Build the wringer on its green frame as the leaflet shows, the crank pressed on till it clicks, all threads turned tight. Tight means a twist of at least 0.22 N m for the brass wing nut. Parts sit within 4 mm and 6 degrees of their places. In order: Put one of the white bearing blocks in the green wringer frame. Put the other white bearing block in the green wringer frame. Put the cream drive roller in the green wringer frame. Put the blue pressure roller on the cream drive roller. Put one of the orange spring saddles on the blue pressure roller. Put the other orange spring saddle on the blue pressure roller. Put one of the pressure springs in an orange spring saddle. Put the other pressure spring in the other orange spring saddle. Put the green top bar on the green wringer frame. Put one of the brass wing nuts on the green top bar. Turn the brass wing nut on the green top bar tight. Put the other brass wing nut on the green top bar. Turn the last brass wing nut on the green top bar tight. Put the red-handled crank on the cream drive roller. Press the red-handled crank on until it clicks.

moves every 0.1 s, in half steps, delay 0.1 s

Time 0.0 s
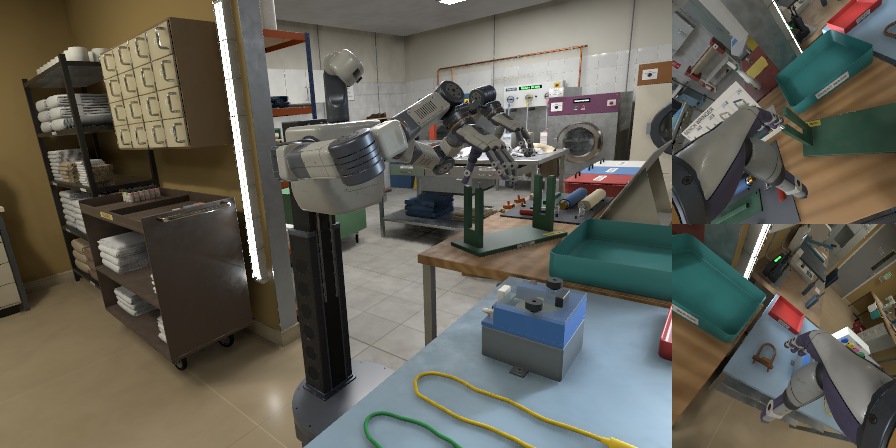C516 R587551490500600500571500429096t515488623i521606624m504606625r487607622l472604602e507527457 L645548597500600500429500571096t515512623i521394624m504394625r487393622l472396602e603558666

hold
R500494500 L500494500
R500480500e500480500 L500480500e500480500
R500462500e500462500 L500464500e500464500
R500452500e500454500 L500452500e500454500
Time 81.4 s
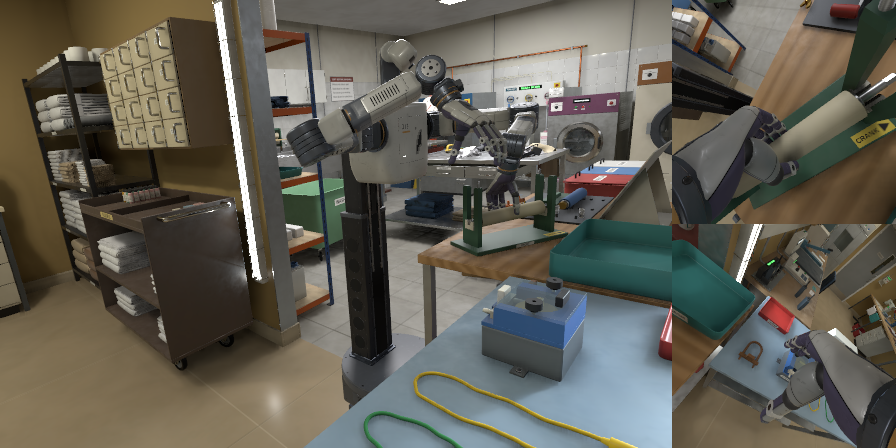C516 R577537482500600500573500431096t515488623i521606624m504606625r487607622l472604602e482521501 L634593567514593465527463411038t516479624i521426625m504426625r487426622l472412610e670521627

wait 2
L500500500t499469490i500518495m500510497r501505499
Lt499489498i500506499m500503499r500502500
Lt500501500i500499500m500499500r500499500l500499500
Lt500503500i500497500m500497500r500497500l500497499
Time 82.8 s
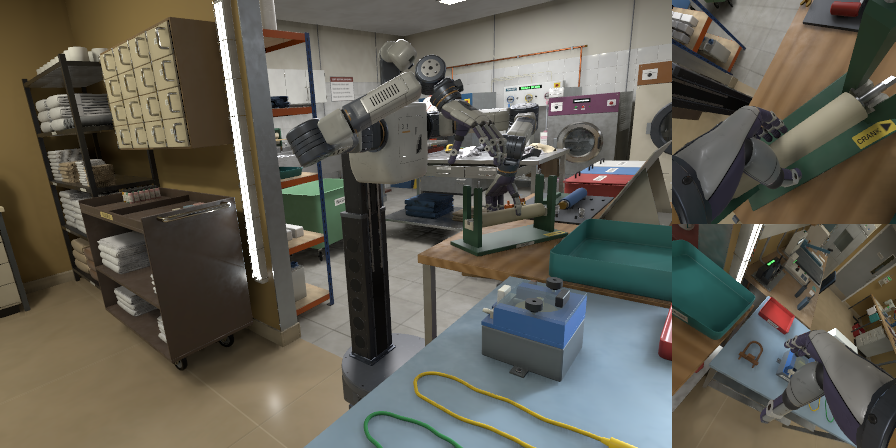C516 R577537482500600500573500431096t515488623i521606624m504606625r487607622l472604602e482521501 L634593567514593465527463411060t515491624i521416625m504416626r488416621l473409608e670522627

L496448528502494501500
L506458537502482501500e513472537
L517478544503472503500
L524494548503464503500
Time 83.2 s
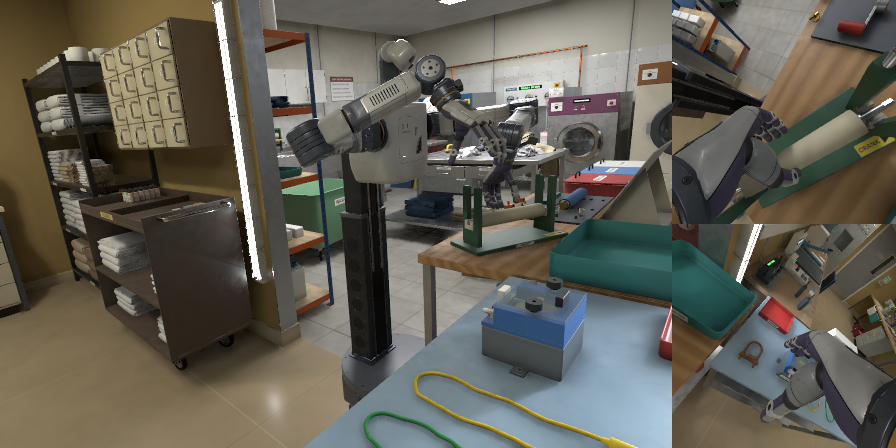C516 R576537482500600500573500431096t515488623i521606624m504606625r487607622l472604602e482521501 L633584572516593466532463413059t515490624i521417625m504416626r488416621l473414609e672517632

L526498549503460503500
L525500551503460503500
L527498551503460503500
L525498551503460503500
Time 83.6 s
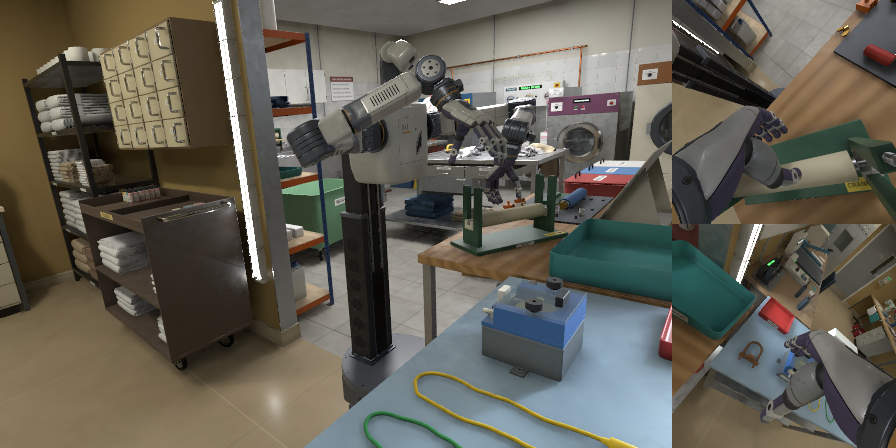C516 R577537482500600500573500431096t515488623i521606624m504606625r487607622l472604602e482521501 L639584583522594473554466423059t515490624i521417625m504416626r488416621l473414609e675517644

L527498551503460503500e507494564
L528498549503460503500
L528498549503462503500
L526500549503462503500
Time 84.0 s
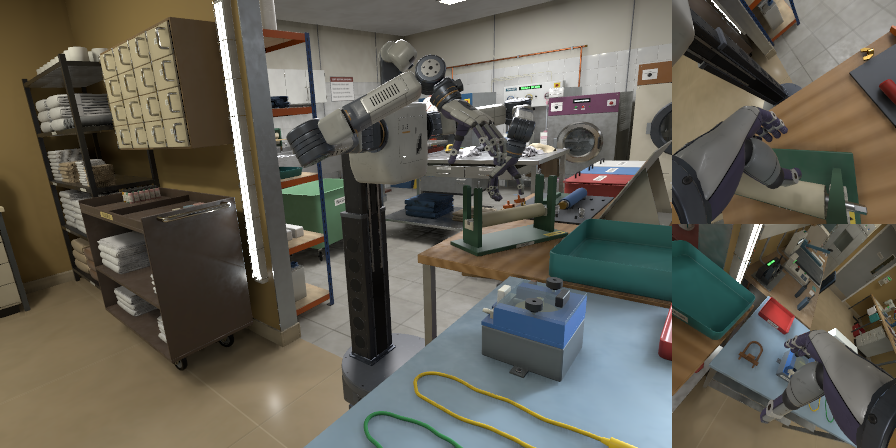C516 R577537482500600500573500431096t515488623i521606624m504606625r487607622l472604602e482521501 L644583593526595482574468441059t515490624i521417625m504416626r488416621l473414609e677516657

L528500549503460505500
L528498549501460504500
L527498551501460504500
L527498551501460502500
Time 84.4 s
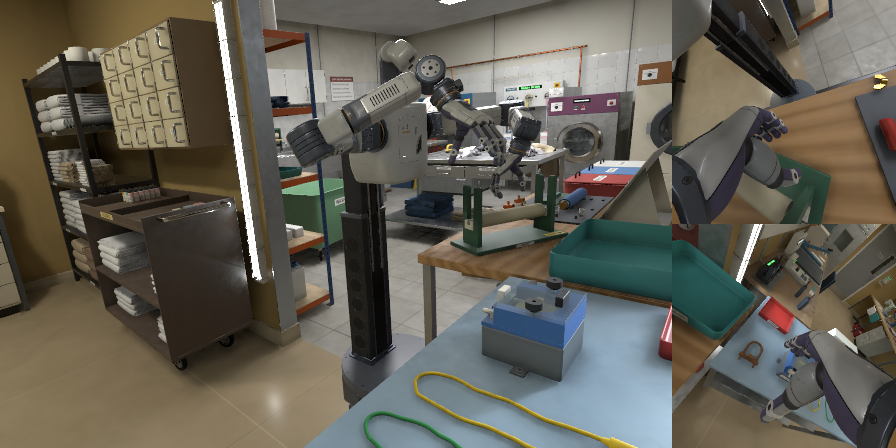C516 R577537482500600500573500431096t515488623i521606624m504606625r487607622l472604602e482521501 L650583604527596491589472463059t515490624i521417625m504416626r488416621l473414609e676518672

L528498549501460504500
L528498549501462504500
L530498550501462504500
L530498550501462504500e474502572
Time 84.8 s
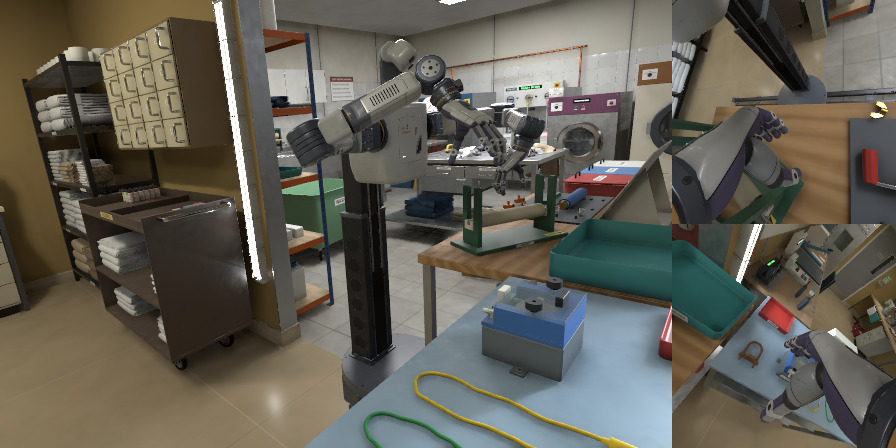C516 R577537482500600500573500431096t515488623i521606624m504606625r487607622l472604602e482521501 L655583614526597499596474489059t515490624i521417625m504416626r488416621l473414609e673519688

L528498549499460504500e470502571
L528498549499460504500e467502566
L528500549499462504500
L532500548499462502500
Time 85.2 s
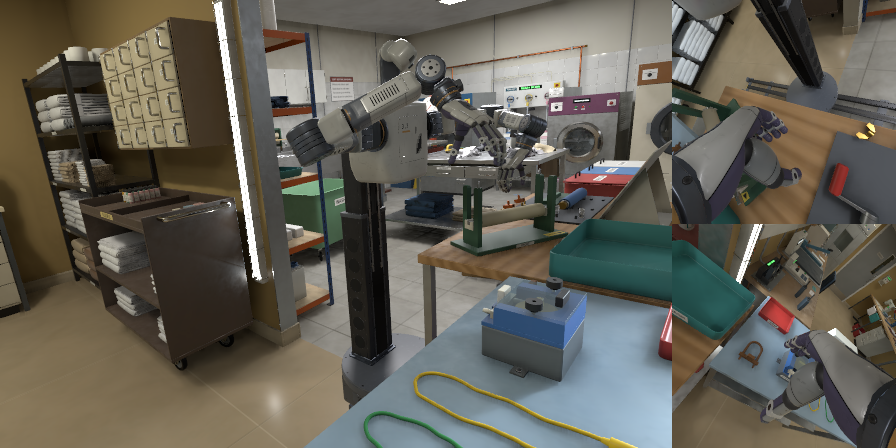C516 R577537482500600500573500431096t515488623i521606624m504606625r487607622l472604602e482521501 L661582625522597505596478516059t515490624i521417625m504416626r488416621l473414609e667520702

L535500545499460502500
L537502539499460504500
L540502536499460504500
L543504533499462504500
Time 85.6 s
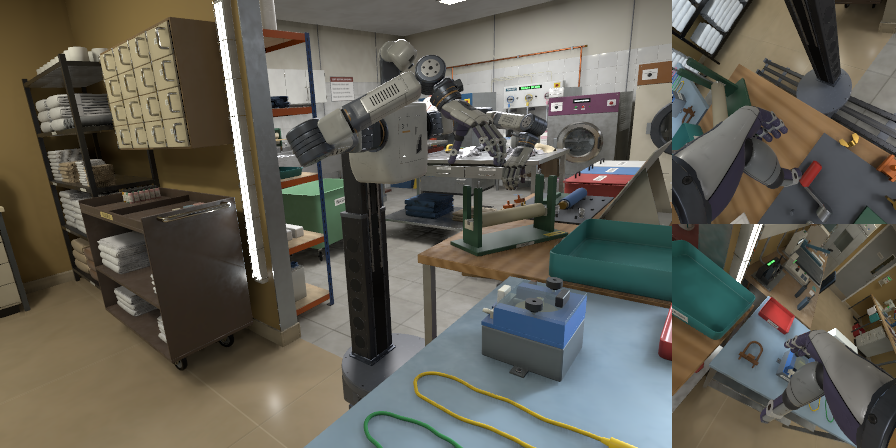C516 R577537482500600500573500431096t515488623i521606624m504606625r487607622l472604602e482521501 L668582634517598510588480543059t515490624i521417625m504416626r488416621l473414609e660522713

L548506530497462503500
L551508524497460503500
L554508521498460501500
L555508519498460501500
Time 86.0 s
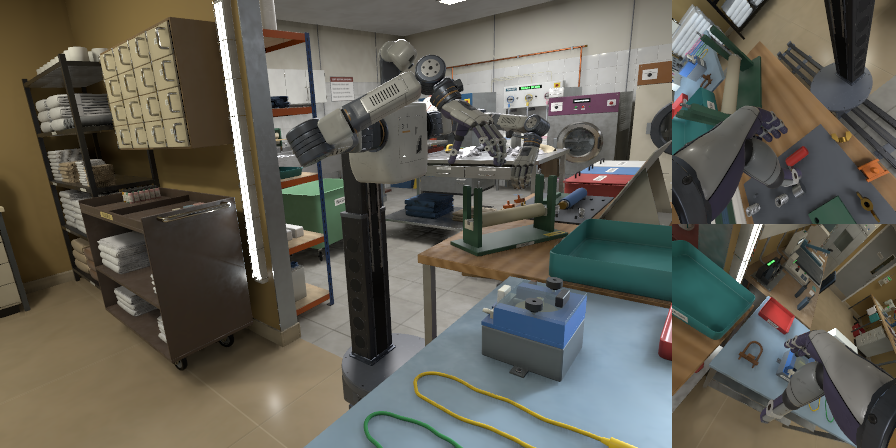C516 R577537482500600500573500431096t515488623i521606624m504606625r487607622l472604602e482521501 L677583640511599512574483565059t515490624i521417625m504416626r488416621l473414609e655522719

L555508519498460501500
L556510522496460501500
L554510521496462501500
L554508521496462501500
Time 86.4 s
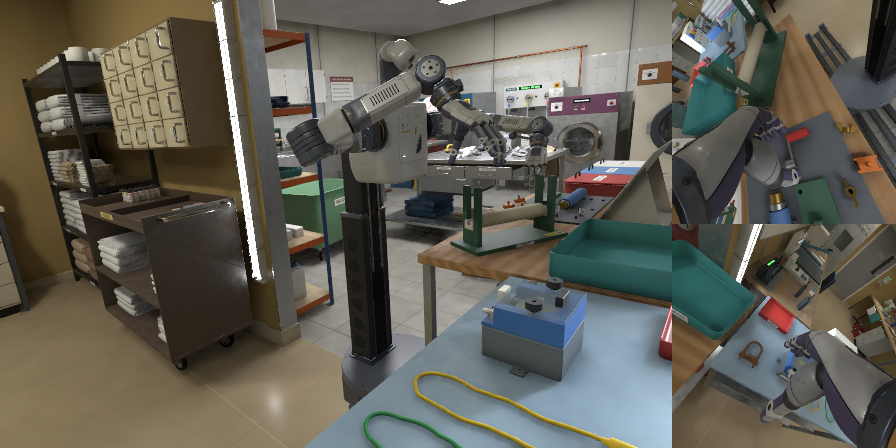C516 R577537482500600500573500431096t515488623i521606624m504606625r487607622l472604602e482521501 L688585645506599513553486584059t515490624i521417625m504416626r488416621l473414609e653523721

L555508519496462501500
L555508519496460501500
L555510519498460499500
L554508521498462499500
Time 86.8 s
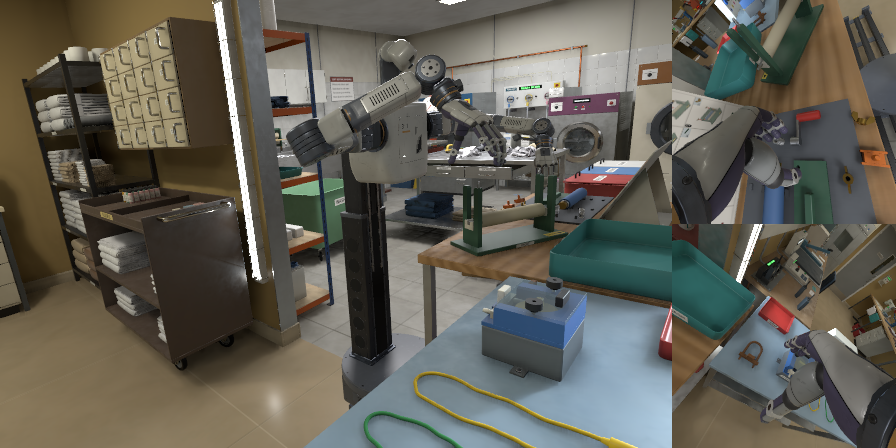C516 R577537482500600500573500431096t515488623i521606624m504606625r487607622l472604602e482521501 L699587649501599511528489596059t515490624i521417625m504416626r488416621l473414609e652523722

L556508522496460499500
L555508519496460499500
L555510519496460499500
L555510519496462499500
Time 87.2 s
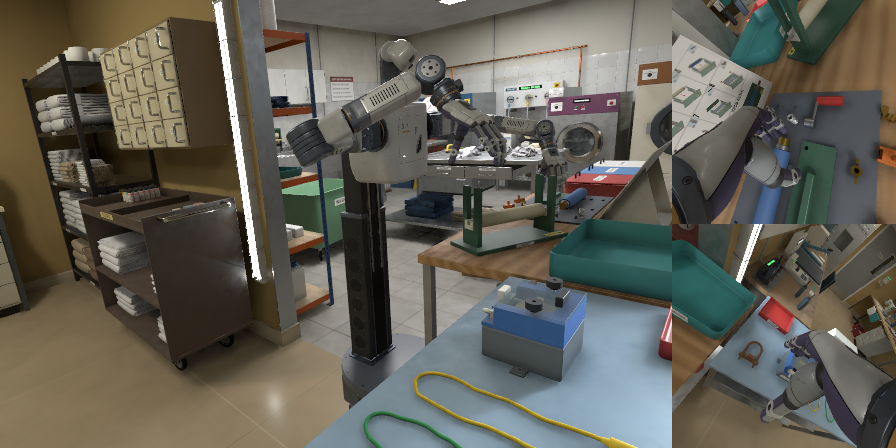C516 R577537482500600500573500431096t515488623i521606624m504606625r487607622l472604602e482521501 L710589653499600509500491600059t515490624i521417625m504416626r487416621l473414609e651523722

L554510521497462497500
L554508521497460497500
L554508521497460497500
L554508521495460496500
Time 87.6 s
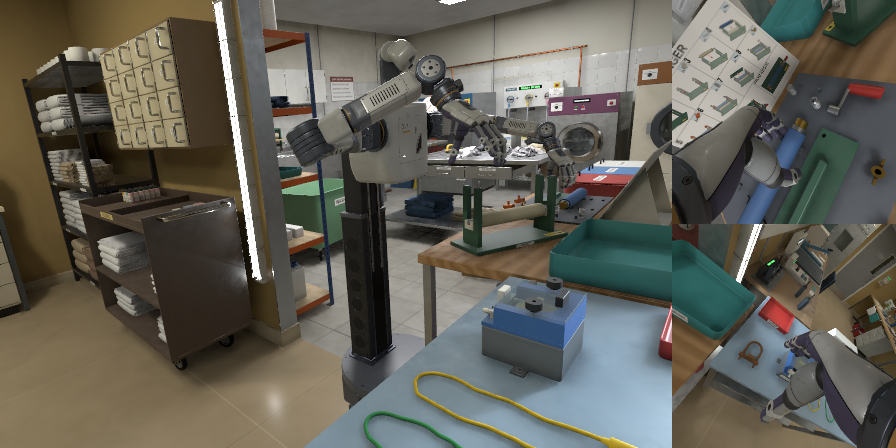C516 R577537482500600500573500431096t515488623i521606624m504606625r487607622l472604602e482521501 L721591657497600506473494596059t515490624i521417625m504416626r487416621l473414609e652523721

L554510521497460497500
L552510521497460497500
L555508519497460497500
L555508519497460497500
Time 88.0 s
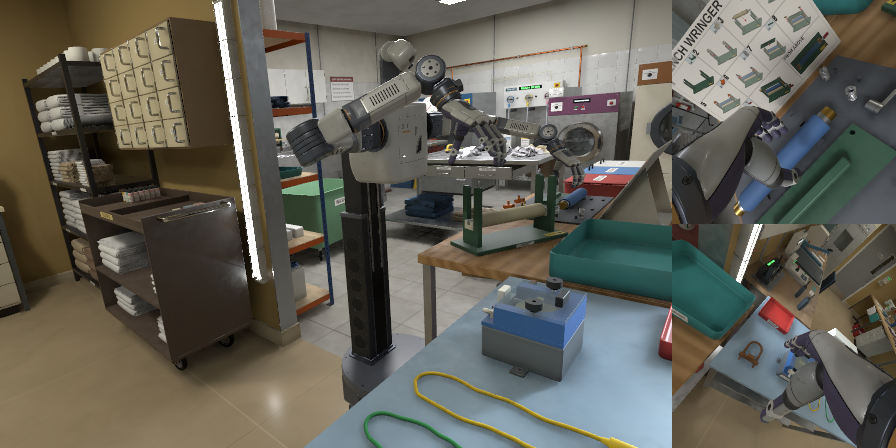C516 R577537482500600500573500431096t515488623i521606624m504606625r487607622l472604602e482521501 L732592661498600502447497585059t515490624i521417625m504416626r488416621l473414609e653523720

L551508518497464497500
L532506513499476498500
hold
hold
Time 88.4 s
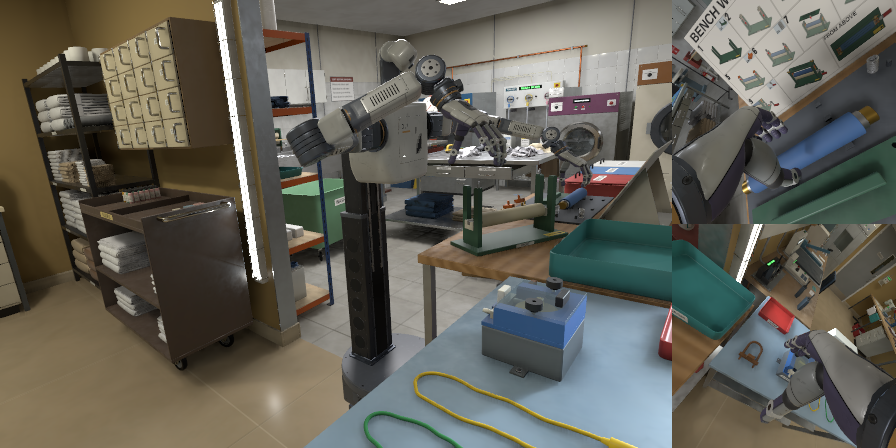C516 R577537482500600500573500431096t515488623i521606624m504606625r487607622l472604602e482521501 L741594665499600499428500570059t515490624i521417625m504416626r487416621l473414609e656524718

hold
L500520500t500501500i500498500m500498500r500498500l500498500
L502538501501502498500
L502550501l500499500
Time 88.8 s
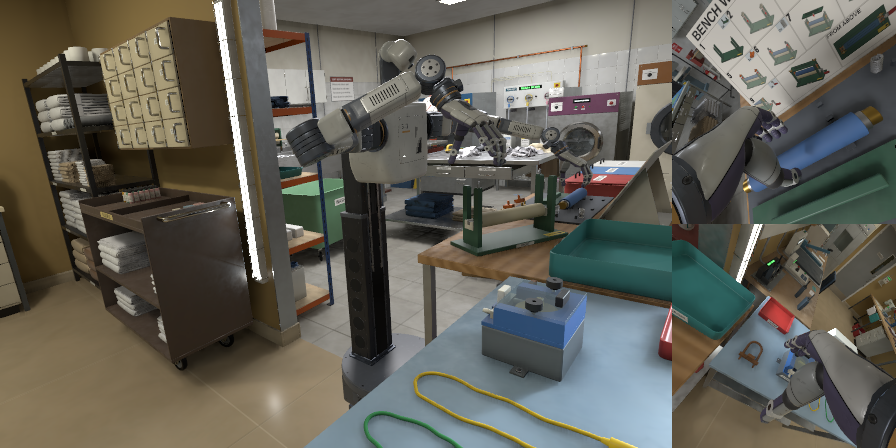C516 R576537482500600500573500431096t515488623i521606624m504606625r487607622l472604602e482521501 L742595665500600499428500569059t515490624i521416625m504416626r487416621l473413609e656524718

L502546501t500501500
L500540500
L500532500
L499528502
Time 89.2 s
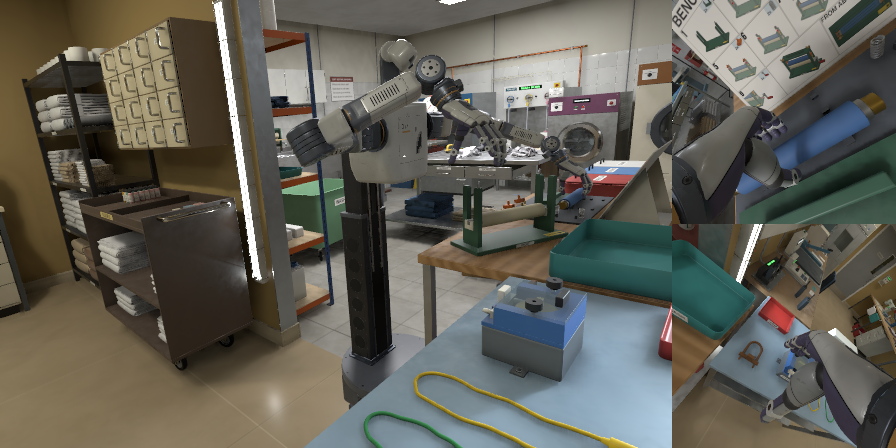C516 R577537482500600500573500431096t515488623i521606624m504606625r487607622l472604602e482521501 L742604665500600500428500570062t515491624i521415625m504415626r487414621l473412609e658525715

L500524500
L500516500
hold
hold
